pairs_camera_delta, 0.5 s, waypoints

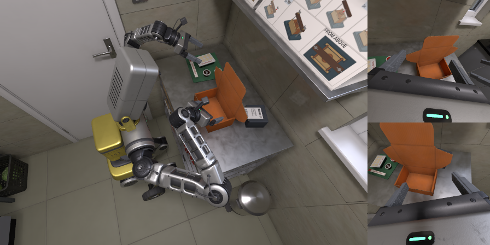R 122 -53 770, 66 -17 73, 64 63 -43, 110. L 75 -335 822, 88 33 36, -11 85 -51, 110. Base. Camera 933, 0 -47 -88

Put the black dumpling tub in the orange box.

R: position x=+0 y=+14 z=+27 | L: position x=+0 y=+14 z=+26 | base forward=+0 left=+0 turn_left=+0.0
